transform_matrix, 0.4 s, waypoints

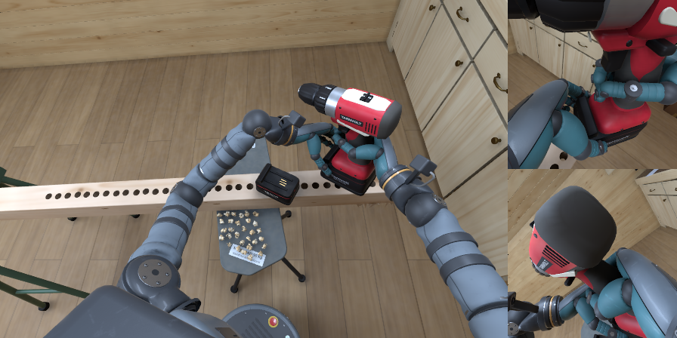R 536 163 1201, -28 94 -20, 96 29 0, 0, tips 14 41 119, 17 56 122, 4 46 121, -11 49 120, -28 63 109. L 542 149 1107, 4 -76 -65, -99 -9 5, 71, tips 11 -8 124, 19 -95 127, 2 -92 126, -13 -93 122, -28 -91 109. Camera 198 -4 1706, 27 41 -87, 72 -69 -10
right matrix: -0.059 0.957 -0.283 0.536 0.196 0.289 0.937 0.163 0.979 0.000 -0.204 1.201; gripper: 0.000; thumb: 0.014 0.041 0.119; index: 0.017 0.056 0.122; middle: 0.004 0.046 0.121; ring: -0.011 0.049 0.120; little: -0.028 0.063 0.109
left matrix: 0.096 -0.995 0.040 0.542 -0.647 -0.093 -0.756 0.149 0.756 0.047 -0.653 1.107; gripper: 0.071; thumb: 0.011 -0.008 0.124; index: 0.019 -0.095 0.127; middle: 0.002 -0.092 0.126; ring: -0.013 -0.093 0.122; little: -0.028 -0.091 0.109

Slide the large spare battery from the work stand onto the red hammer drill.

right matrix: -0.061 0.957 -0.285 0.536 0.187 0.291 0.938 0.165 0.980 0.004 -0.196 1.202; thumb: 0.020 0.070 0.103; index: 0.020 0.039 0.116; middle: 0.005 0.043 0.119; little: -0.028 0.062 0.109
left matrix: 0.087 -0.995 0.045 0.539 -0.650 -0.091 -0.755 0.171 0.755 0.036 -0.654 1.109; gripper: 0.056; thumb: 0.018 -0.058 0.110; index: 0.019 -0.072 0.129; middle: 0.004 -0.073 0.123; ring: -0.012 -0.086 0.122
